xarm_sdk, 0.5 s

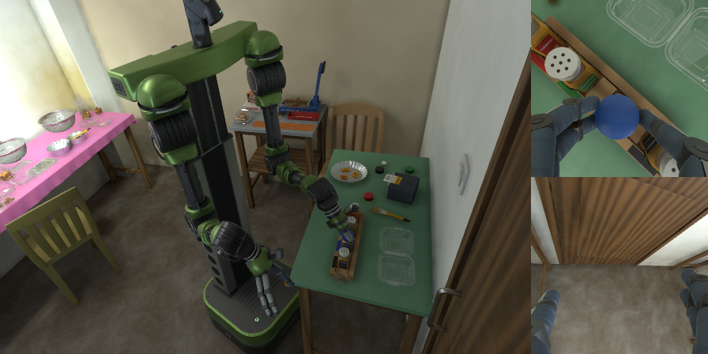R 524 -300 241, 69 -13 -72, 27 -87 41, 126, tips 0 -75 146, 12 74 147, -12 74 147. L 506 110 108, 15 35 -92, 84 -53 -6, 39, tips 0 27 146, 12 -29 147, -12 -28 147. Base. Camera 919 -687 1091, -57 56 -61, 76 64 -11
right.set_servo_cartesian([524.4, -299.9, 241.1, 150.1, -34.2, 35.2])
right.set_gripper_position(850)
right.move_thumb(0.0, -74.8, 145.6)
right.move_index(11.5, 73.7, 146.7)
right.move_middle(-11.5, 73.7, 146.7)
left.set_servo_cartesian([506.0, 110.4, 107.9, -176.0, -22.1, 56.1])
left.set_gripper_position(262)
left.move_thumb(0.0, 27.3, 146.0)
left.move_index(11.5, -29.4, 147.2)
left.move_middle(-11.5, -28.0, 147.1)
base.move(0.0, 0.0, 0.0)

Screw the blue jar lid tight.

right.move_index(11.5, 73.6, 146.8)
right.move_middle(-11.5, 73.6, 146.8)
left.set_servo_cartesian([502.6, 112.5, 107.3, -175.9, -21.8, -6.7])
left.set_gripper_position(144)
left.move_thumb(0.0, 11.4, 140.2)
left.move_index(11.5, -13.3, 143.5)
left.move_middle(-11.5, -15.1, 143.3)
